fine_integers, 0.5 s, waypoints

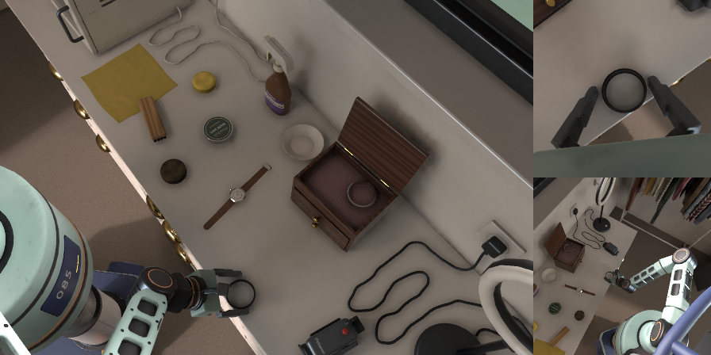R 500 37 16, 67 23 -71, 32 -95 0, 76. Camera 574 -168 1066, -4 43 -90, 99 12 1
50048,3654,1607,-27536,-4549,-11392,7574

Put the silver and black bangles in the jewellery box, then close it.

50397,4026,2530,-27538,-4545,-11402,5698
